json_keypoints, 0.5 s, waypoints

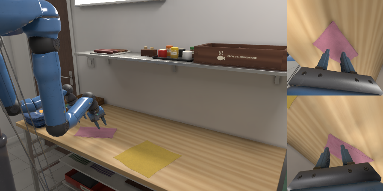R 478 -105 108, 41 1 -91, -81 47 -36, 36. L 485 77 109, 28 -17 -94, 82 -46 33, 37. Base. Camera -509 -1057 724, 80 51 -30, 53 -84 -2
{"right": {"points": [429.1, -106.3, 217.8, 501.0, -118.2, 118.5, 455.7, -92.0, 98.4]}, "left": {"points": [451.4, 97.5, 222.5, 508.2, 63.7, 118.4, 461.4, 90.0, 99.8]}, "base": [0.0, 0.0, 0.000]}

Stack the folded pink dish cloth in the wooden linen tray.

{"right": {"points": [445.1, -64.6, 235.7, 489.2, -91.0, 122.7, 448.3, -43.9, 113.4]}, "left": {"points": [534.8, 76.5, 232.2, 551.4, 30.6, 118.5, 511.7, 76.1, 110.6]}, "base": [0.0, 0.1, 0.000]}
